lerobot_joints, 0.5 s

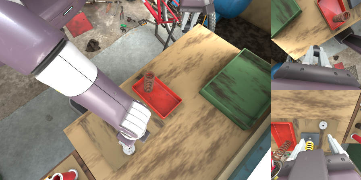R joints -9 60 17 61 0 42 9, 557 -109 193, -2 0 -100, 1 -100 0, 78. L joints 17 35 26 77 0 43 105, 495 321 297, -1 0 -100, -85 -53 1, 20. Torso joints 876. Base. Camera 620 -158 721, -27 31 -91, 81 59 -4
{"right_j1.pos": -9.1, "right_j2.pos": 60.1, "right_j3.pos": 17.3, "right_j4.pos": 61.5, "right_j5.pos": 0.1, "right_j6.pos": 42.0, "right_j7.pos": 8.6, "right_grip.pos": 83, "left_j1.pos": 17.0, "left_j2.pos": 34.5, "left_j3.pos": 25.9, "left_j4.pos": 77.3, "left_j5.pos": 0.1, "left_j6.pos": 42.7, "left_j7.pos": 105.2, "left_grip.pos": 21, "t1.pos": 876.2, "forward.pos": 0.0, "left.pos": 0.0, "turn_left.pos": 0.0}

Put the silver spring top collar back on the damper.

{"right_j1.pos": -3.8, "right_j2.pos": 75.8, "right_j3.pos": 17.2, "right_j4.pos": 51.5, "right_j5.pos": -0.3, "right_j6.pos": 35.8, "right_j7.pos": 3.7, "right_grip.pos": 83, "left_j1.pos": 17.0, "left_j2.pos": 34.5, "left_j3.pos": 25.8, "left_j4.pos": 77.2, "left_j5.pos": 0.1, "left_j6.pos": 42.8, "left_j7.pos": 105.2, "left_grip.pos": 0, "t1.pos": 876.3, "forward.pos": 0.0, "left.pos": 0.0, "turn_left.pos": 0.0}
